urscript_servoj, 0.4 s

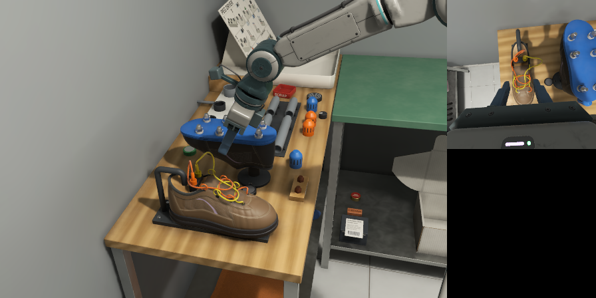R joints 12 26 22 95 -9 36 -4, 664 67 260, 41 12 -91, 29 -96 1, 50. Torso joints 561. Camera 184 746 786, 49 -68 -55, -83 -55 -6
servoj([0.2121, 0.4517, 0.3913, 1.6561, -0.1616, 0.6364, -0.0754])
rq_move(139)
set_torso([0.561])

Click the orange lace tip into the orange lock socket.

halt
